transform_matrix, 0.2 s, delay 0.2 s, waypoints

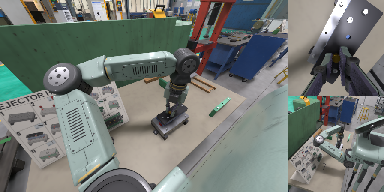R 395 -325 134, -1 0 -100, -88 -48 1, 13. Base. Camera 224 -48 504, 61 -42 -67, -57 -82 0
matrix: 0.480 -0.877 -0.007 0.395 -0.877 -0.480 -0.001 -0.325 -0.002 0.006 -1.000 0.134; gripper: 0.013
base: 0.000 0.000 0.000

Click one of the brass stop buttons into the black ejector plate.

matrix: 0.480 -0.877 0.006 0.395 -0.877 -0.480 -0.001 -0.325 0.003 -0.005 -1.000 0.124; gripper: 0.000
